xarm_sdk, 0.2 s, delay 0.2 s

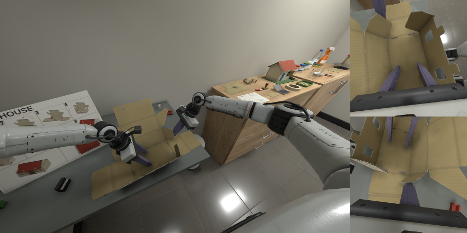R 568 -180 38, 13 48 -87, 97 10 20, 0. L 489 -12 18, 4 -40 -92, -100 -9 0, 60. Base. Camera 148 -30 540, 72 -28 -64, -36 -93 0
right.set_servo_cartesian([568.3, -179.8, 37.7, 166.9, -27.0, 101.9])
right.set_gripper_position(0)
left.set_servo_cartesian([488.6, -11.9, 18.4, -179.9, -23.7, -85.2])
left.set_gripper_position(397)
base.move(0.0, 0.0, 0.0)

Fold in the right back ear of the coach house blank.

right.set_servo_cartesian([545.7, -158.0, 46.4, 165.7, -25.4, 101.8])
left.set_servo_cartesian([485.9, -13.2, 8.5, -180.0, -23.6, -85.4])
left.set_gripper_position(400)
base.move(-0.1, 0.0, 0.0)
